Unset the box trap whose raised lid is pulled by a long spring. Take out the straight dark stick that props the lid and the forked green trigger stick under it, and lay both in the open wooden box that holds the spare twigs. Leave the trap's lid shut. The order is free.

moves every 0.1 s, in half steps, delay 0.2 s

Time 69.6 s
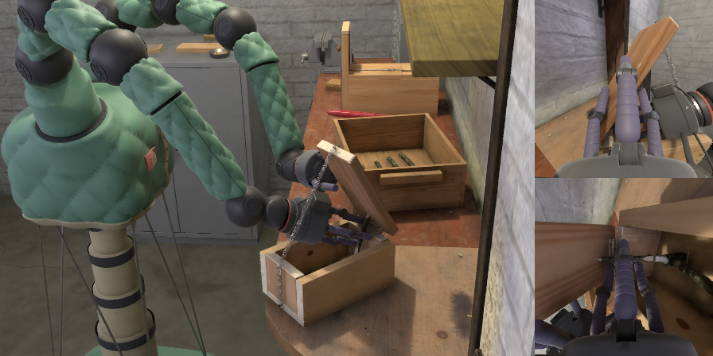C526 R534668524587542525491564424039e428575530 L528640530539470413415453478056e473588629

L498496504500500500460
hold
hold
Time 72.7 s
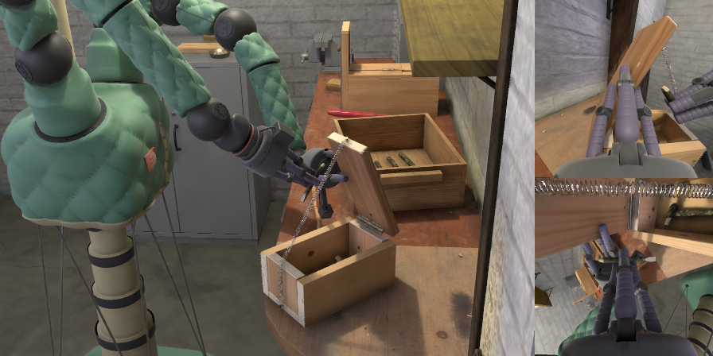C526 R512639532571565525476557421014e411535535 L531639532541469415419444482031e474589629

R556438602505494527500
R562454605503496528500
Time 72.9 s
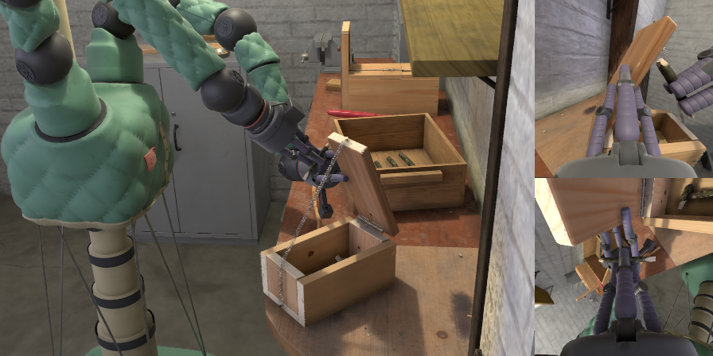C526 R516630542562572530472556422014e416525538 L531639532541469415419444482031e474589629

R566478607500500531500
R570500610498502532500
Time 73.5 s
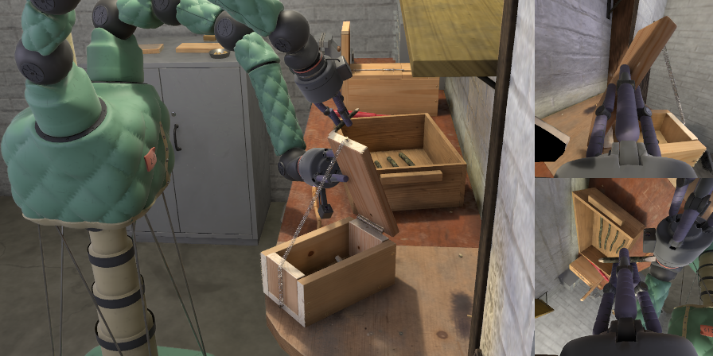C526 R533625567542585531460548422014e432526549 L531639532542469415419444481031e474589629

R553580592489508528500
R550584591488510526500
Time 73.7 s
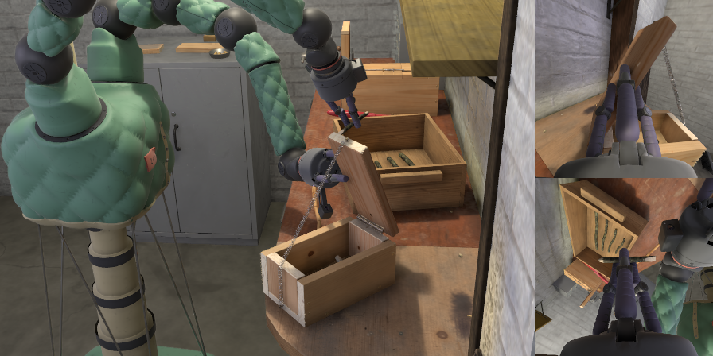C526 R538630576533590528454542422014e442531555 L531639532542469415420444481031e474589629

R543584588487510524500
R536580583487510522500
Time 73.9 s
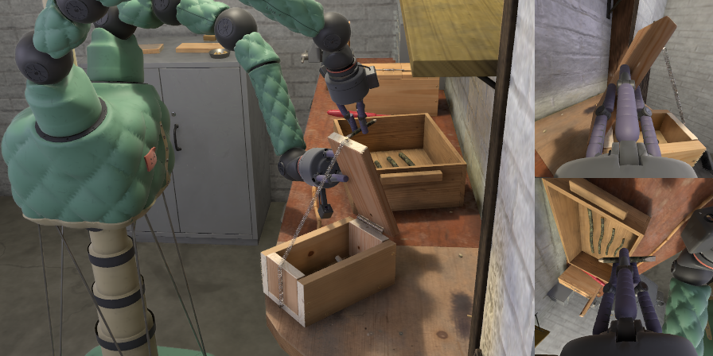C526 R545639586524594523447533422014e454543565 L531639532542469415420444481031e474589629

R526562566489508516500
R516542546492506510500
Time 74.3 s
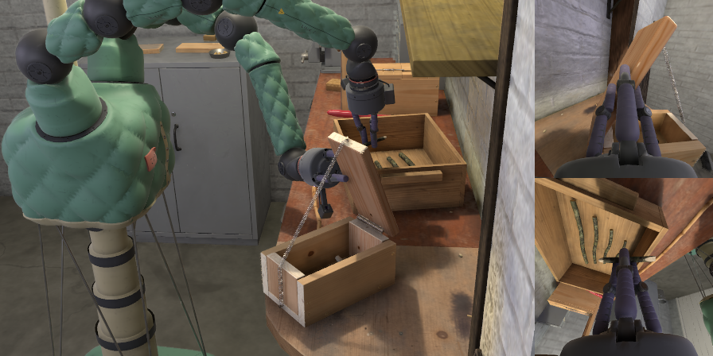C526 R551652599513598516440520423014e463557576 L531639532542469415420444481031e474589629

hold
hold
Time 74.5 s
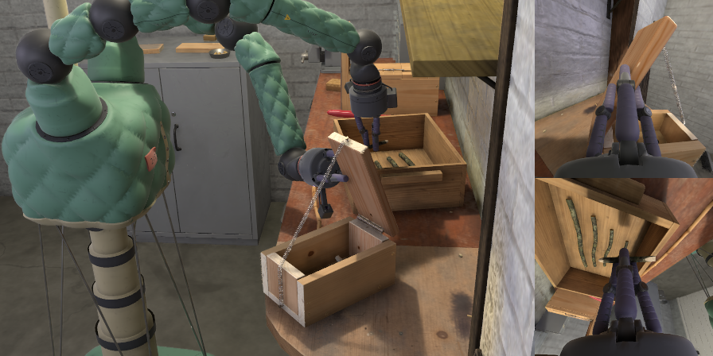C526 R552655602511598514439518423014e464561579 L531639532542469415420444481031e474589629

hold
hold
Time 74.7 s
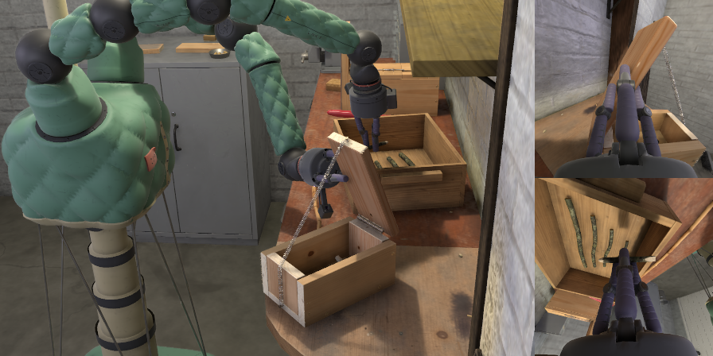C526 R552655602511598514438518423014e465561579 L531639532541469414419444481031e474589629

hold
R497496499
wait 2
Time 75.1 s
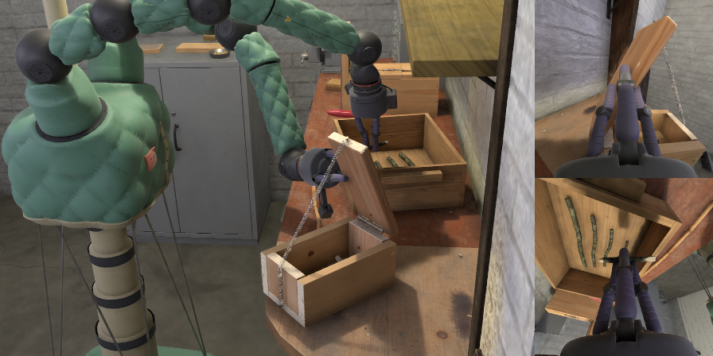C526 R552655602511598514438518423014e465562579 L531639532541469415420444482031e474589629

hold
R499510503498500501500
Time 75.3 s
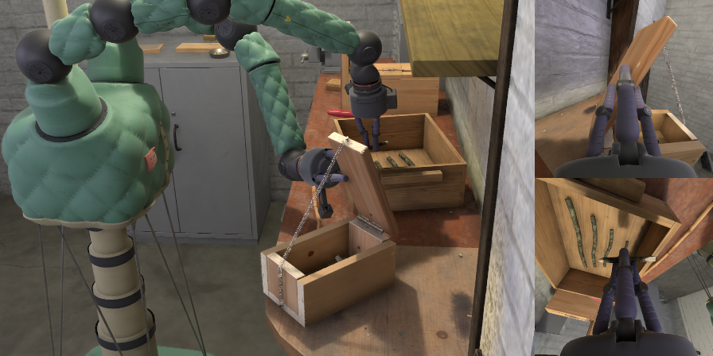C526 R552655602511598514438518423014e465561579 L531639532541469415420444482031e474589629

R500524504
R504554507
R505580509
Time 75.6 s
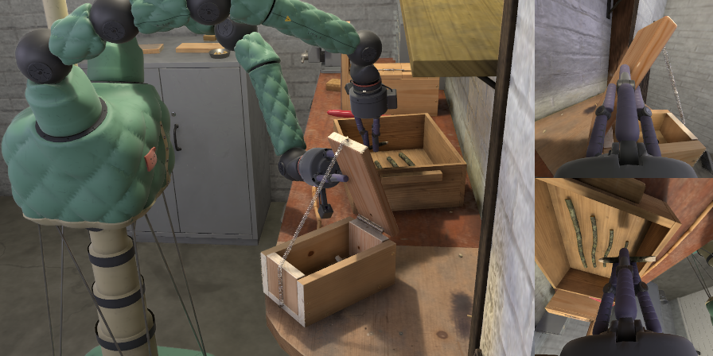C526 R552655602511598514438517423014e465562579 L531639532541469415420444482031e474589629

R506600510500498500500
R504604511
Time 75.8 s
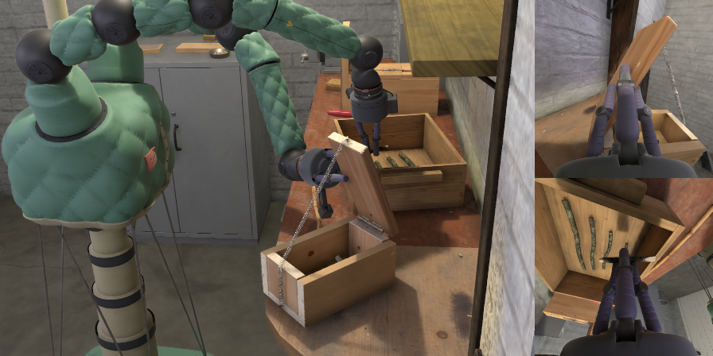C526 R552659602510599513438517423014e466565580 L531639532541469415420444482031e474589629

R503592510
R501574509
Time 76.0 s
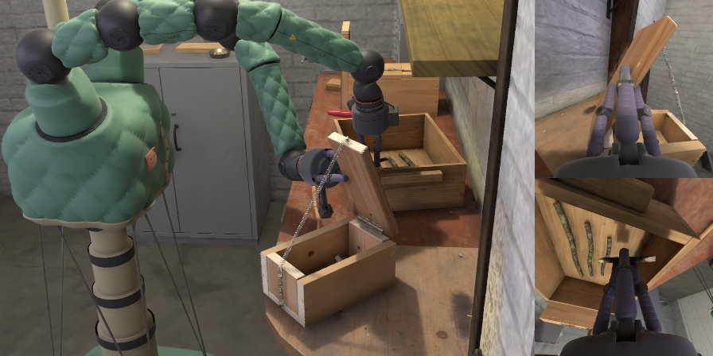C526 R553671603510599513438516423014e468577582 L531639532541469415420444482031e474589629

R500552507
R499536505499500498513
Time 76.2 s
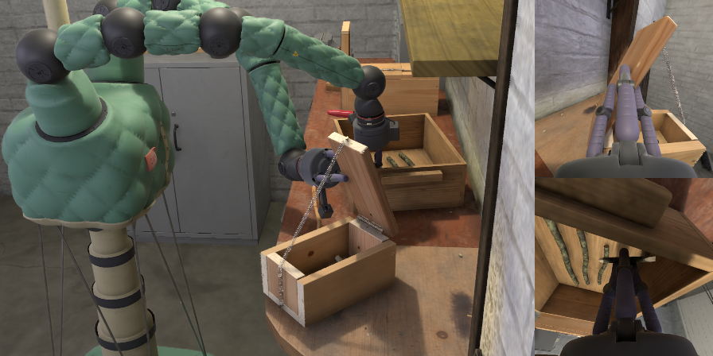C526 R554677604509599513439516423014e468581583 L531639532541469415420444482031e474589629

hold
R497506502
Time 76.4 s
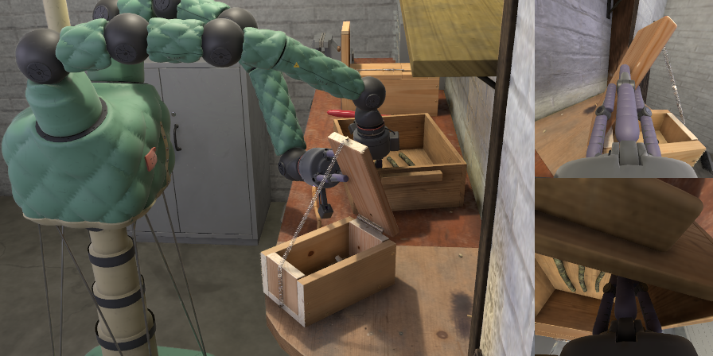C526 R554683604510599513439517423014e469586584 L531639532541469415420444482031e474589629

hold
hold
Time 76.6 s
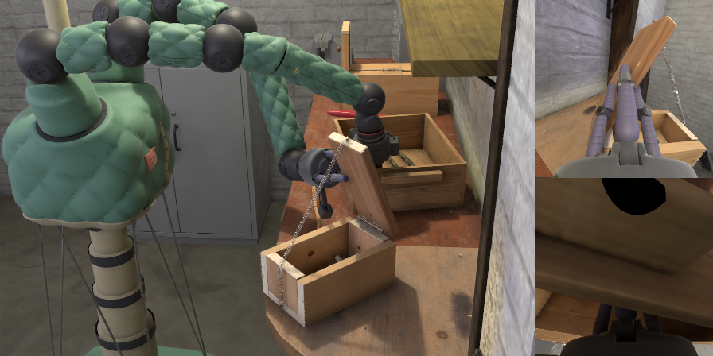C526 R554686604510599513439516423014e469588584 L531639532541469415420444482031e474589629

hold
hold
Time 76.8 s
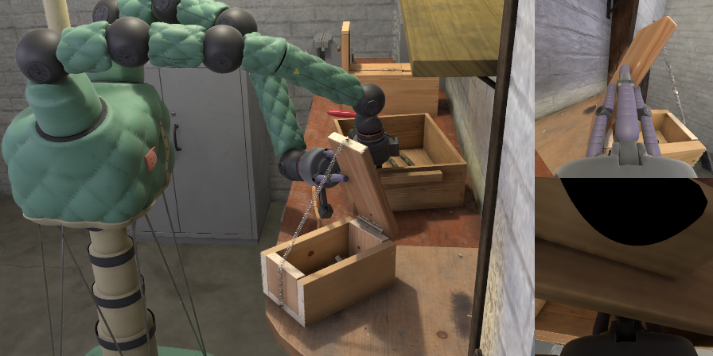C526 R554686604510599513439517423018e469588584 L531639532541469415420444482031e474589629

hold
hold
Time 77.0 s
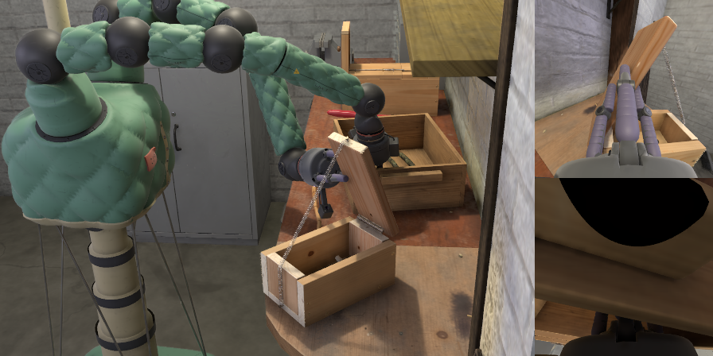C526 R554686604510599513439517423027e469588584 L531639532541469415420444482031e474589629

hold
hold
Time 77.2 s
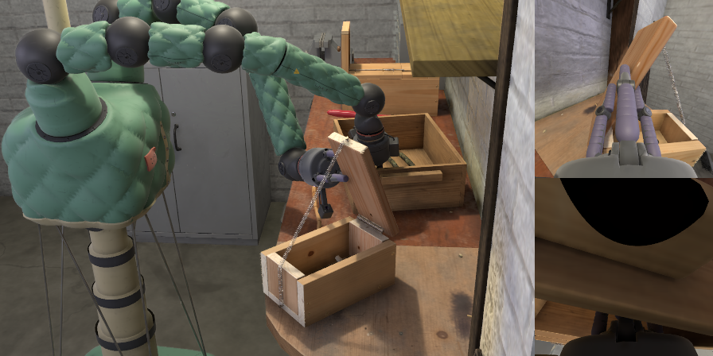C526 R554686605510599513439517423027e469588584 L531639532541469415420444482031e474589629

hold
hold
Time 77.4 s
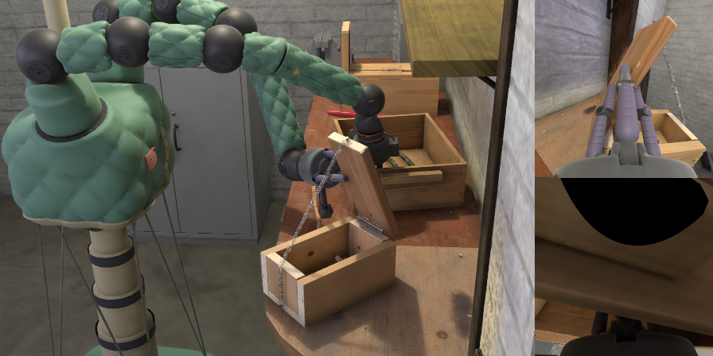C526 R554686605510599513439517423027e469588584 L531639532541469415420444482031e474589629

hold
R499484503
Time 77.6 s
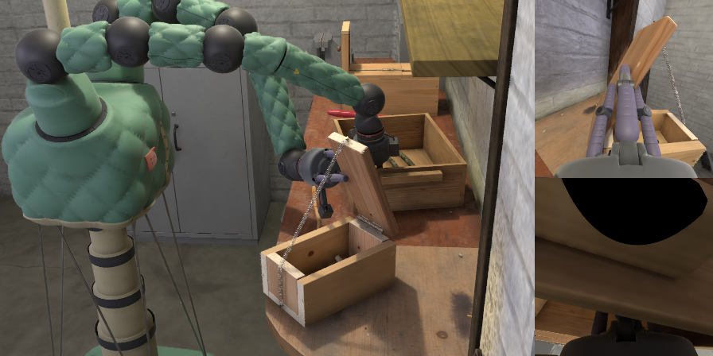C526 R554686605510599513439517423027e469588584 L531639532541469415420444482031e474589629

R500468504
R501436506501502497500
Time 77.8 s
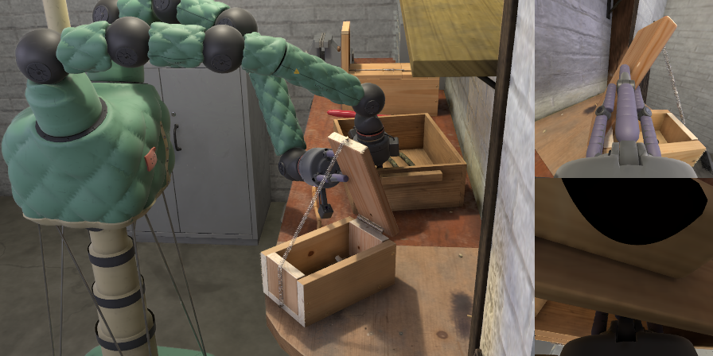C526 R554686605510599513439517423027e469588584 L531639532541469415420444482031e474589629

R498410501
R489388490502504499500
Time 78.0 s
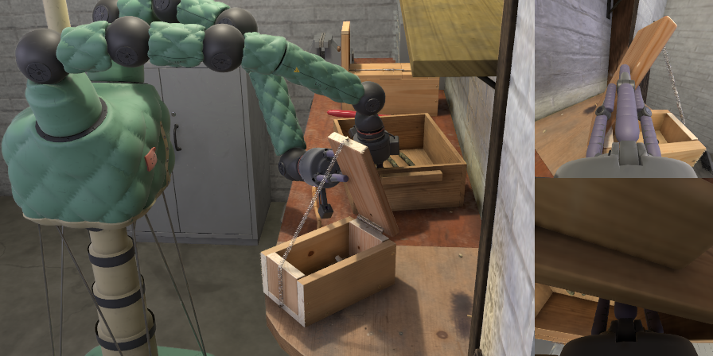C526 R554684605510599513439517423027e469587584 L531639532541469415420444482031e474589629

R478376476500504500500
R467378459501506502500
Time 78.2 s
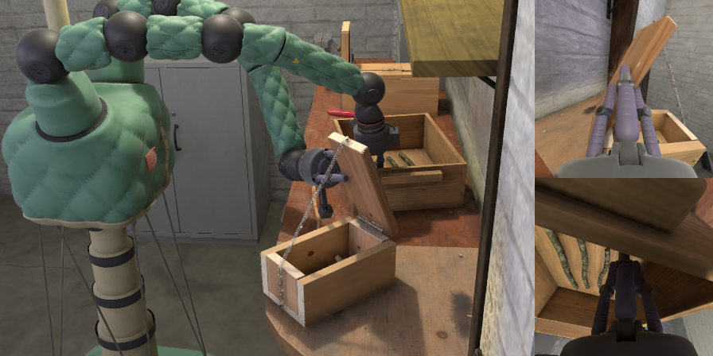C526 R555677605511598513438517423027e468581584 L531639532541469415420444482031e474589629

R459382443
R453394428501506502500
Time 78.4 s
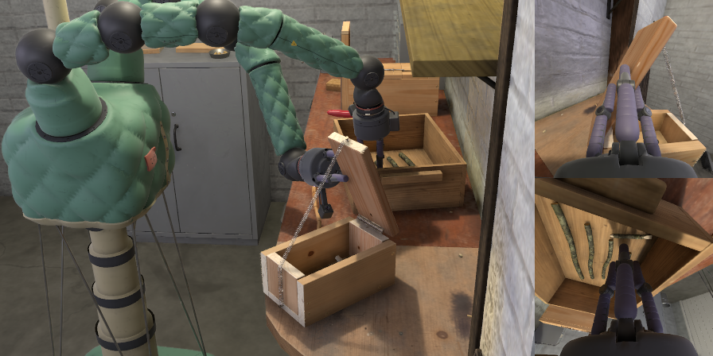C526 R554667603512598513438518424027e467571581 L531639532541469415419444482031e474589629

R449402419500506500527
R445410412500506500500
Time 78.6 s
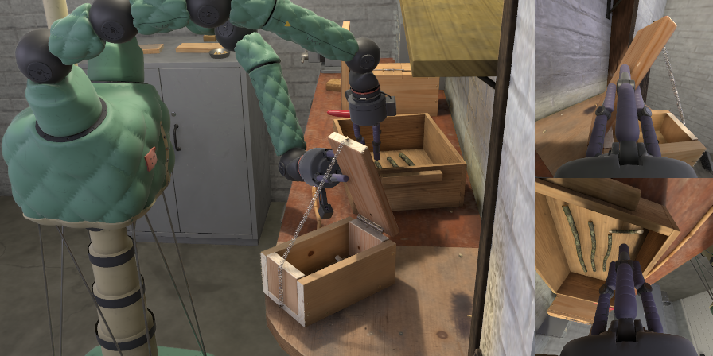C526 R550656599512598513436518425027e464560577 L531639532541469415419444482031e474589629

R442414407500506500500
R439420406498506501500
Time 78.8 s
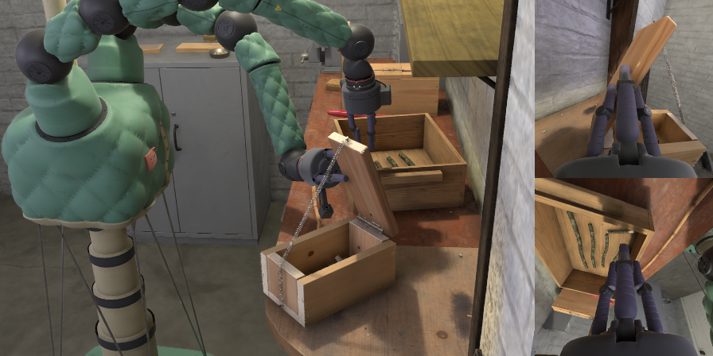C526 R546648592513598513435518426027e459551571 L531639532541469415419444482031e474589629

R437424402498506501500
R433434400498506501500
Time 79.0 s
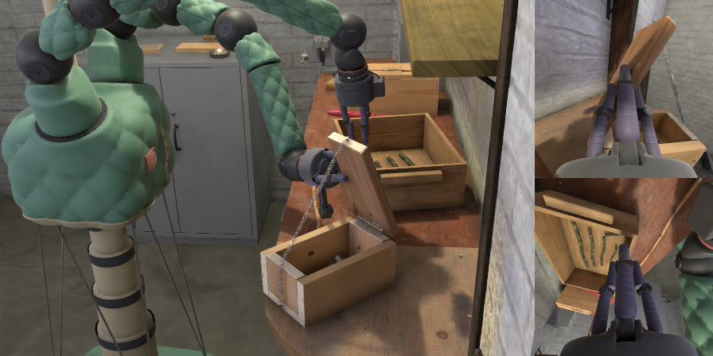C526 R542640584513598513434519427027e454543566 L531639532541468414419444482031e474589629

R430444398500506500500
R424456396500508500500
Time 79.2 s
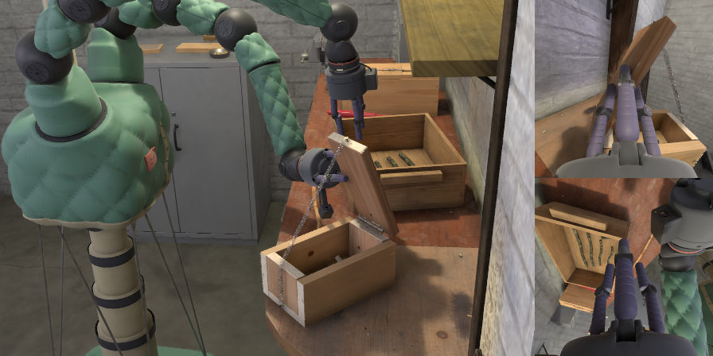C526 R535632573514598512432519429054e445533558 L531639532541468414419444482031e474589629

R421466395499508498500
R422476393497508499500
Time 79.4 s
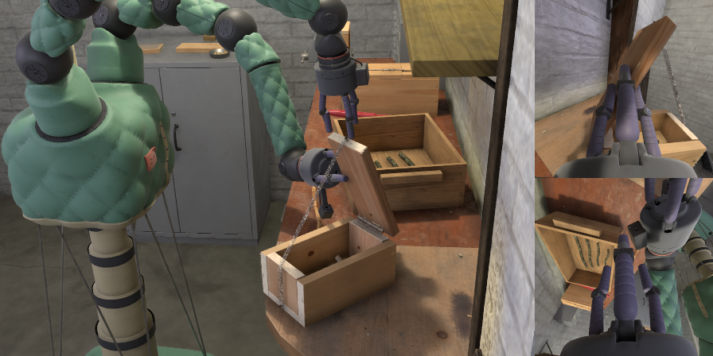C526 R530628566514598512431519430054e442531555 L531639532541468414419444482031e474589629

R425486389497508499500
R430494386497508499500
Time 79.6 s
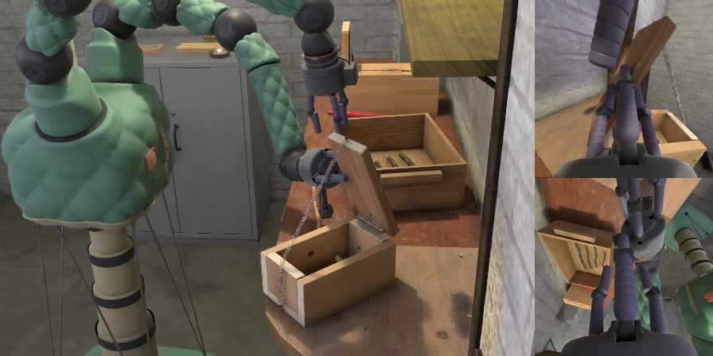C526 R524625557515598512429519432054e435526551 L531639532541468414419444482031e474589629

R438498384497508499500
R447502387496508498500
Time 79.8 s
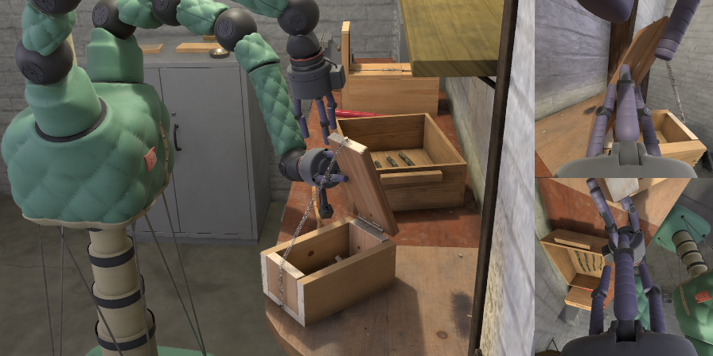C526 R517624547516598511428519433054e429524546 L531639532541468414419444482031e474589629

R455504397496508498500
R466504420
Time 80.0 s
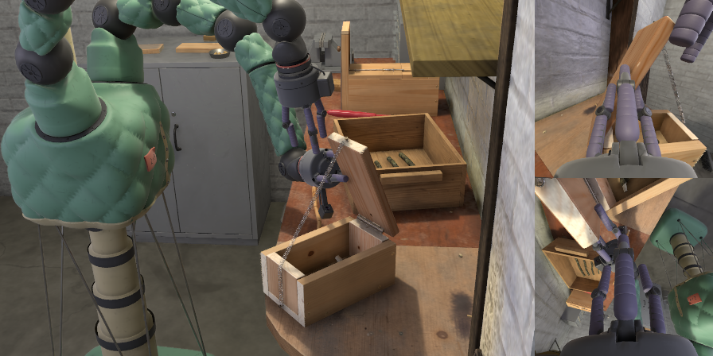C526 R511624536517598510427520435054e424522542 L531639532541468414419444482031e474589629

R477500446497504499500
R489498474
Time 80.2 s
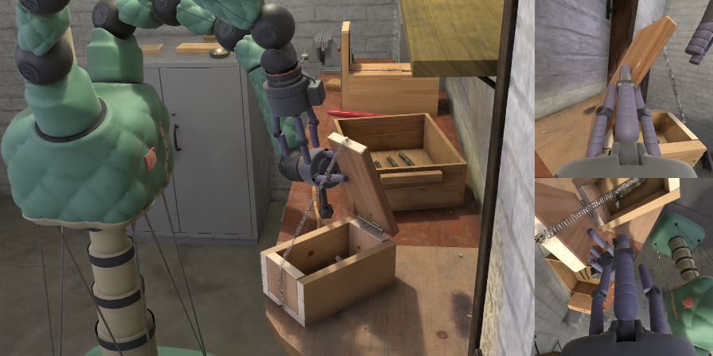C526 R507625526518598509425520437054e421522539 L531639532541468414419444482031e474589629

hold
hold
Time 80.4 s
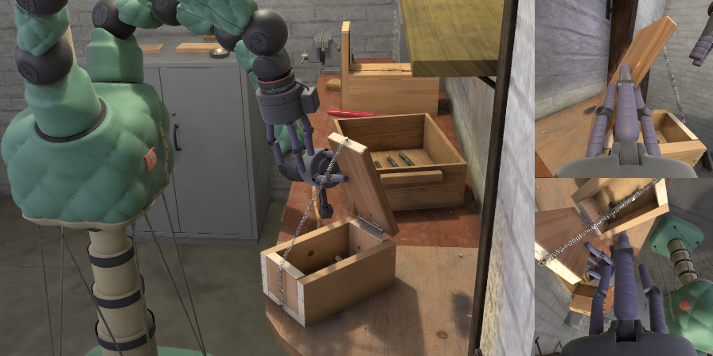C526 R505625520519598508425520437054e419523537 L531639532541468414419444482031e474589629

hold
hold
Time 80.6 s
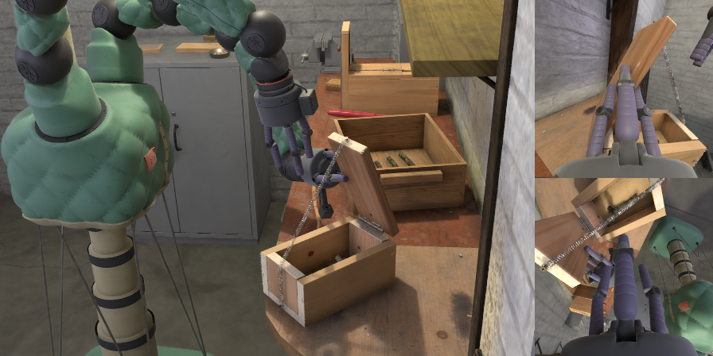C526 R505625519519598508424519438054e419523536 L531639532541468414419444482031e474589629

R498496504
hold
R497496507
hold
R499496505
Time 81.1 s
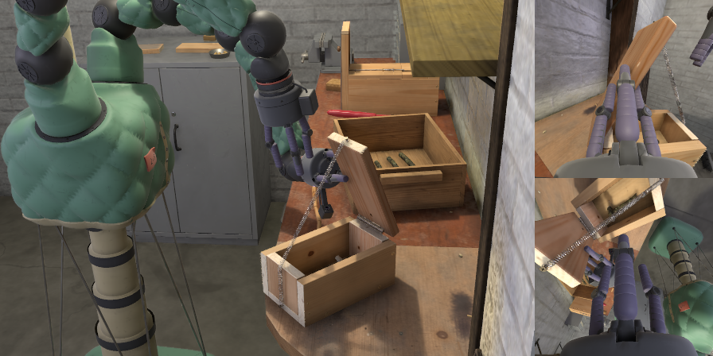C526 R505625519519598508424519438054e419523536 L531639532541468414419444482031e474589629

hold
hold
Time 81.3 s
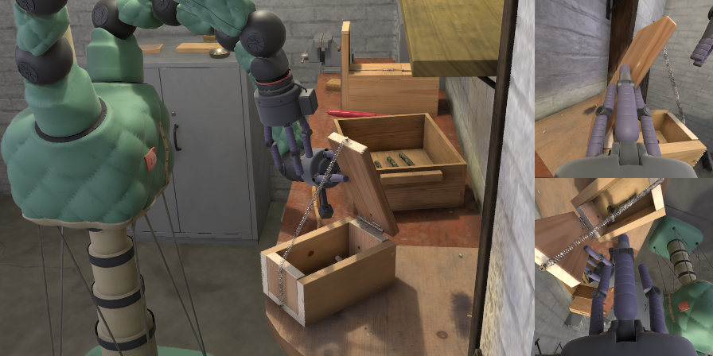C526 R504625519519598508424519438054e419523536 L531639532541468414419444482031e474589629

R499506505497498499510
R500518507493494500500
R501540513484488500500
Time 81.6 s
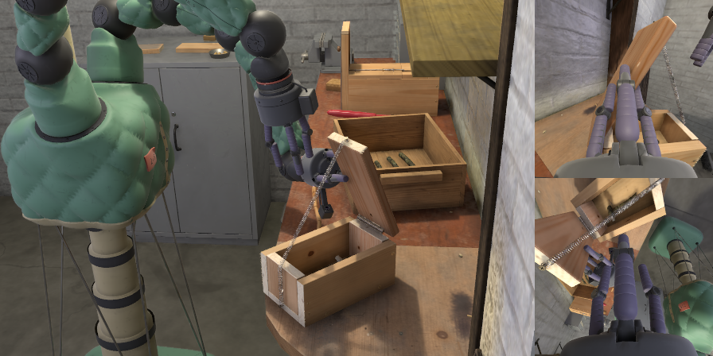C526 R505625519519598508424519438054e419523536 L531639532541468414419444482031e474589629

R504560514477484500500
R506574518474480499500
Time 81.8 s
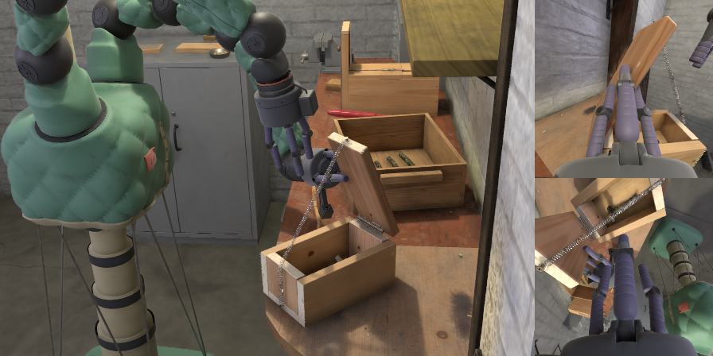C526 R505627520519598506425518437054e419523537 L531639532541468414419444482031e474589629

R506582515473478498500e543532502
R511580510472476496500
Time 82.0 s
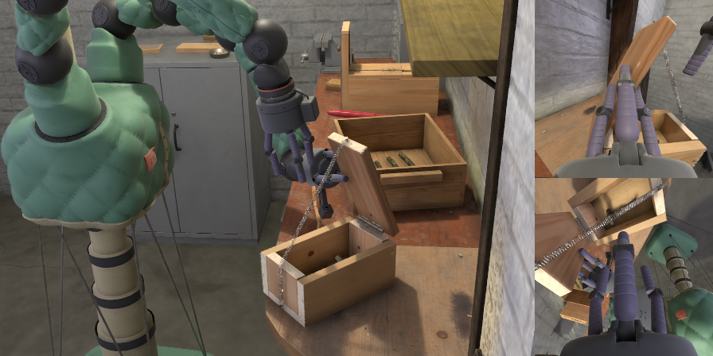C526 R505632521518598501428514432064e421524537 L531639532541468414419444482031e474589629

R515580502472476496500
R521574492473476498500
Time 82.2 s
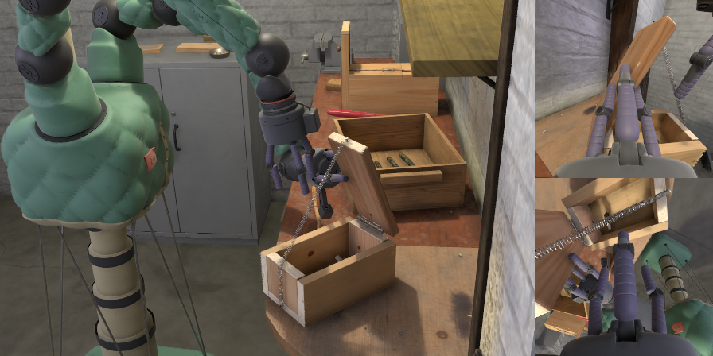C526 R506639522519598494433509427064e424527538 L531639532541468415419444482031e474589629

R525572480474478499500
R531568470477480500500
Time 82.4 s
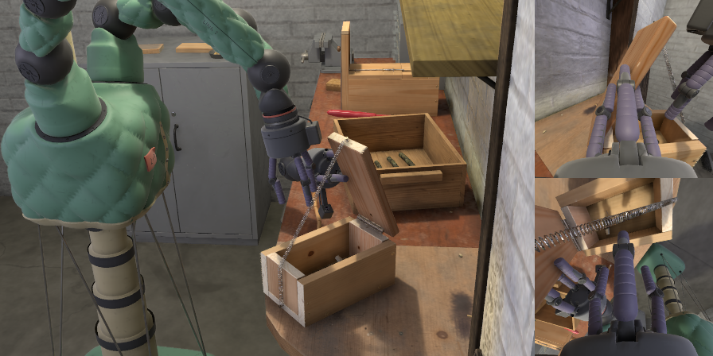C526 R507647522521597488438503421064e428530538 L531639532541468414419444482031e474589629

R531570463480480502500
R524570467484484505500
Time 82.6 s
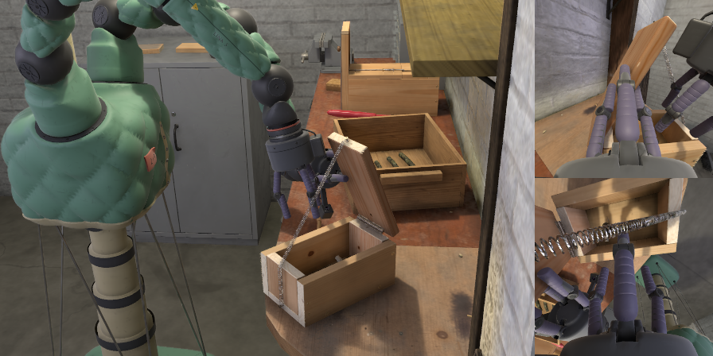C526 R510655520522596480446495416064e434538538 L531639532541469414419444482031e474589629

R517568474491486508500
R513562483497492511500
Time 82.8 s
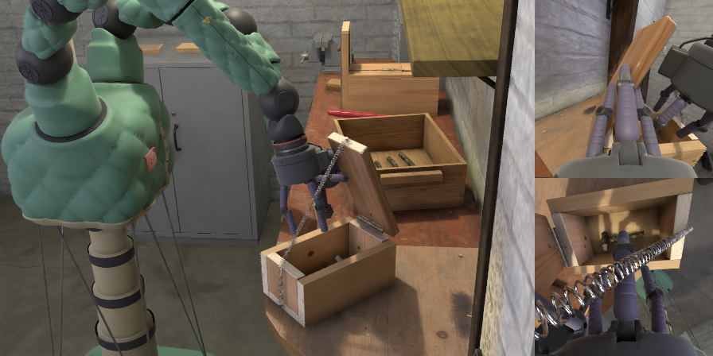C526 R513660517522595477449491414064e436541537 L531639532541469414419444482031e474589629

R512554486503494512500
R504544491508494514500
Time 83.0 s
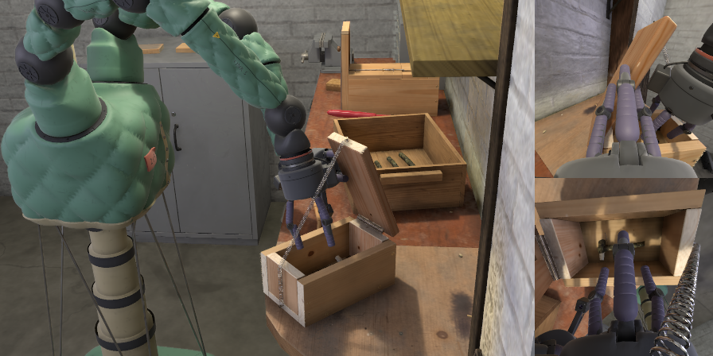C526 R514667515521594475454487412064e439546537 L531639532541469414419444482031e474589629

R494536494512494512500
R487534498512496512500
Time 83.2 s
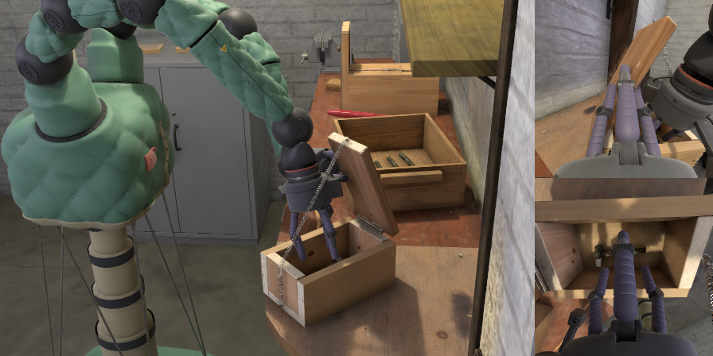C526 R516672513518595476456486411064e443552536 L531639532541469414419444482031e474589629

R488534500509498511500
R490532503503500510500
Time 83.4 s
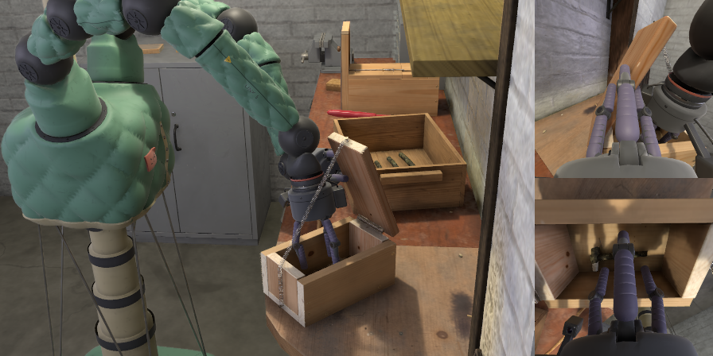C526 R516676512514597479458487410064e444555535 L531639532541469414419444482031e474589629

R493526504502500508500
R495518503500502504500
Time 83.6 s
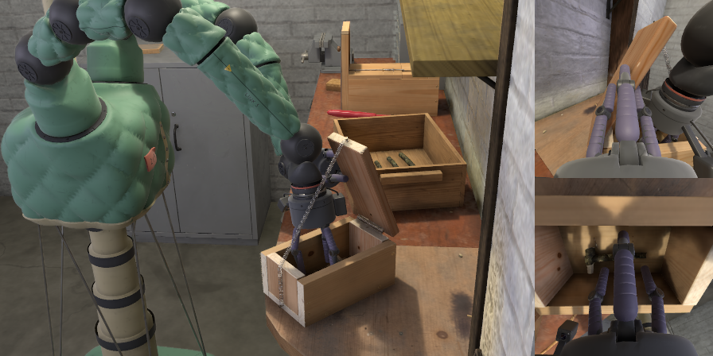C526 R515679512511598483460489409064e445558533 L531639532541469414419444482031e474589629

R497512502
R497506502499500503500
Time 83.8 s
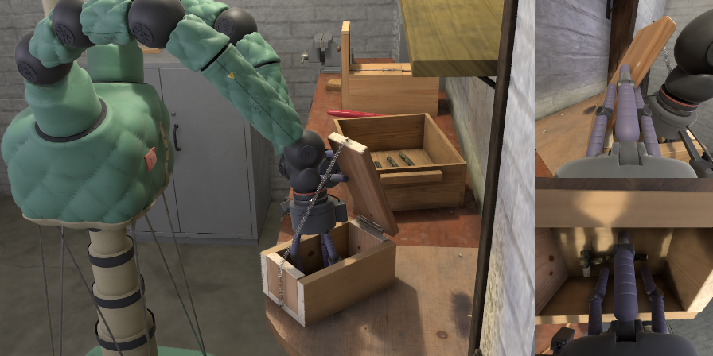C526 R514682512508598483460488409064e447561533 L531639532541469414419444482031e474589629

hold
hold
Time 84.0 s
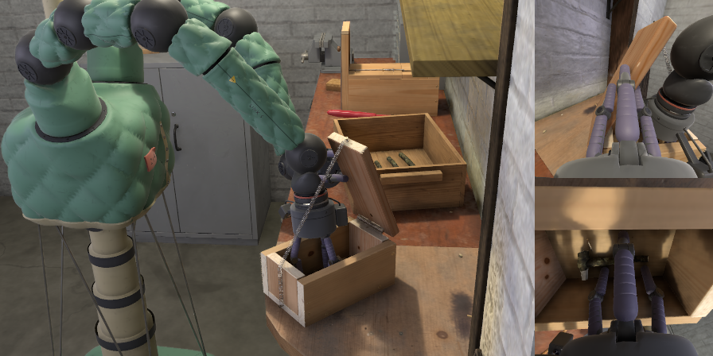C526 R514684512507598484459488409064e447562533 L531639532541469414419444482031e474589629

R499496503500500500460
R499496503499500498460
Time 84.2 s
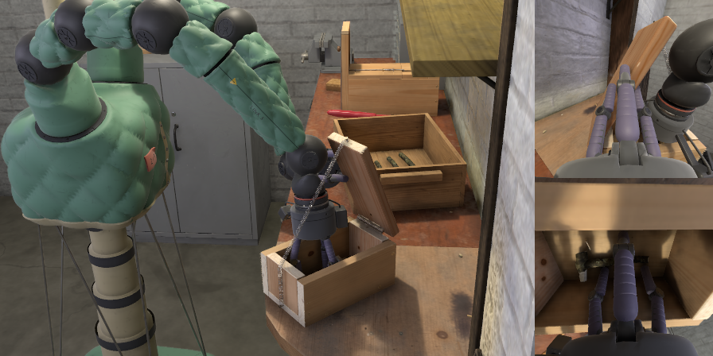C526 R514685512506598484460488409064e447563534 L531639532541469414419444482031e474589629

R499496503499500498460
hold
